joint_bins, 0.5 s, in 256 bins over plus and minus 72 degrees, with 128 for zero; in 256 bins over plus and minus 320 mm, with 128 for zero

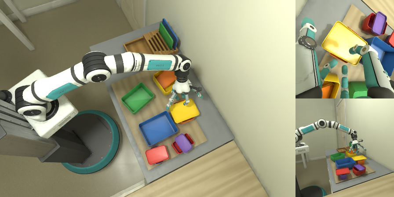R joints 29 60 54 -29 67 -154, 636 -450 134, -19 -41 -89, -75 65 -14, 153, tips 0 -110 136, 31 -10 146, 67 92 133, -18 25 147, -29 -9 147. Torso joints 733. Base. Camera 227 -546 1104, 26 23 -94, 71 -71 2

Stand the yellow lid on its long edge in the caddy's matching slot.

128 129 129 127 126 129 248 128 128 128 128 128 128 128 128 128 128 128 128 128 128 128 128 128 128 128
